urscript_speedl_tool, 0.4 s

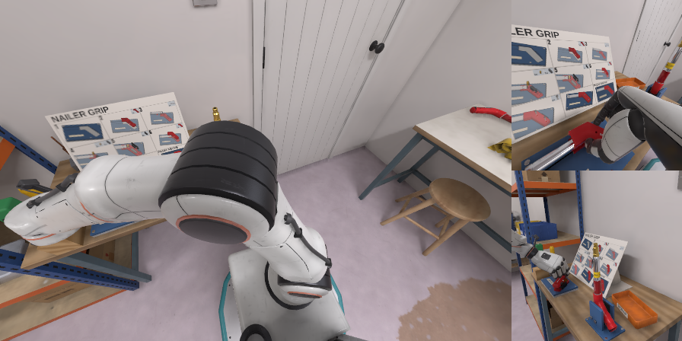R -444 538 334, -37 89 27, 50 -5 86, 18, tips 22 38 177, 21 91 178, 9 64 88, -14 61 79, -31 59 72. Base. Camera 615, 0 78 62, 100 0 0

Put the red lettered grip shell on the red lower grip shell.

speedl(in_tool([-0.002, 0.000, 0.003, 0.00, -0.01, -0.02]), a=5)
rq_move(247)
set_thumb([-0.002, -0.027, 0.009])
set_index([-0.004, 0.025, 0.010])
set_middle([0.000, 0.000, 0.000])
set_ring([0.000, 0.000, 0.000])
set_little([0.000, 0.000, 0.000])
set_base([0.000, 0.000, 0.000])
